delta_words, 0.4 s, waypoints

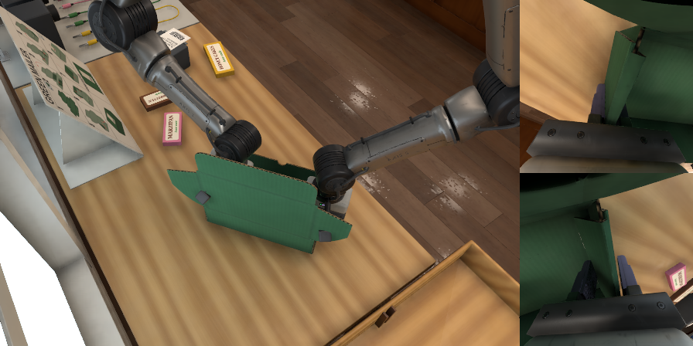R -74 814 569, -25 96 9, -91 -26 31, 36. L 155 821 492, 0 100 -1, -95 1 33, 9. Base. Camera 858, 2 80 60, 100 -2 0

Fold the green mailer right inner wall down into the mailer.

R left 12 down 18 away 4 tipaway 1 tipleft 4 close 1 L right 1 tipaway 0 close 4 B500500500
